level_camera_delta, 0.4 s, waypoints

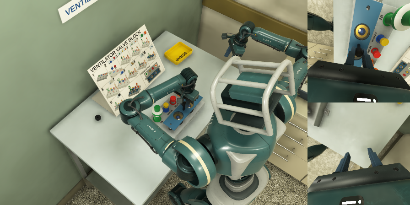R 396 1147 1093, -25 97 -2, -10 0 99, 53. L 144 1168 813, 0 100 0, -78 -1 63, 21. Base. Camera 1299, 0 82 58, 100 1 0

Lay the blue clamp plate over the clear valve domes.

R500500500500500500500 L500510500500500499491 B500500500
